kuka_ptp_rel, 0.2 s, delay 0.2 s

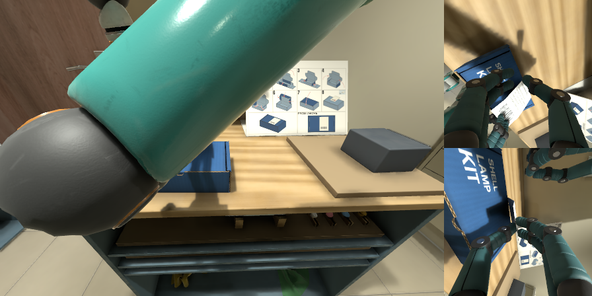R joints 101 10 -110 102 24 -97 133, 487 69 131, 93 -3 -37, 37 -2 93, 0, tips 0 -9 146, 12 4 145, -12 5 145. L joints 87 53 -76 87 84 -73 -151, 564 158 146, 20 -9 -98, 88 -41 22, 13, tips 0 16 146, 12 -14 146, -12 -14 147. Torso joints 480. Base. Head 0 31. Camera 198 -1 277, 85 0 -52, 0 -100 0

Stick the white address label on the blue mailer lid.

R: PTP_REL {A1 -1.25, A2 -0.80, A3 -0.66, A4 -0.39, A5 -0.88, A6 -0.64, A7 0.60}
L: PTP_REL {A1 0.03, A2 -0.05, A3 -0.02, A4 0.04, A5 -0.03, A6 -0.04, A7 0.10}
L: GRIP(13.2)
